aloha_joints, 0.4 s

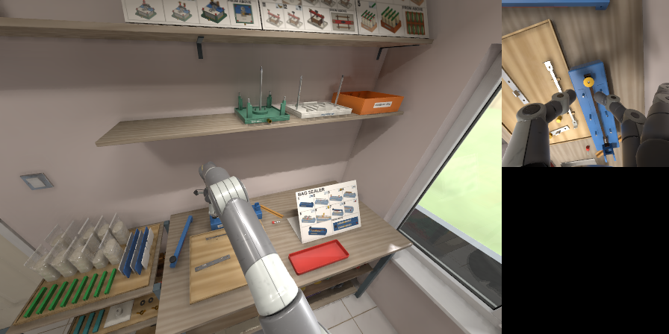R joints -15 59 -10 58 -12 76 3, 766 128 137, -1 0 -100, 95 -32 -1, 32, tips 0 -29 176, 30 123 158, 0 26 178, -30 125 157. Torso joints 795. Base. Camera 26 131 886, 81 -25 -53, -29 -96 0
[-0.268, 1.022, -0.182, 1.010, -0.203, 1.334, 0.052, 0.21, 0.000, -0.029, 0.176, 0.030, 0.123, 0.158, 0.000, 0.026, 0.178, -0.030, 0.125, 0.157, 0.795, 0.000, 0.000, 0.000]

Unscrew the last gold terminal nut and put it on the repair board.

[-0.280, 1.079, -0.197, 0.954, -0.179, 1.325, 0.153, 0.20, 0.000, -0.028, 0.175, 0.030, 0.125, 0.157, 0.000, 0.026, 0.178, -0.030, 0.125, 0.157, 0.795, 0.000, 0.000, 0.000]
